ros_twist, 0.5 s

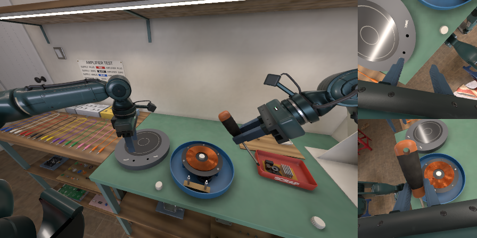R 418 -30 270, -1 70 -71, 100 0 -2, 26. L 369 312 176, 0 1 -100, -86 -51 0, 55. Base. Camera 114 32 481, 80 30 -51, 35 -94 0

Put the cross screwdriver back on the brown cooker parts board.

right_twist: {linear: {x: 0.000, y: 0.000, z: 0.000}, angular: {x: 0.00, y: 0.00, z: 0.00}}
right_gripper: {position: 0.000}
left_twist: {linear: {x: 0.000, y: 0.000, z: 0.000}, angular: {x: 0.00, y: 0.00, z: 0.00}}
left_gripper: {position: 0.055}
cmd_vel: {linear: {x: -0.002, y: -0.011}, angular: {z: 0.169}}
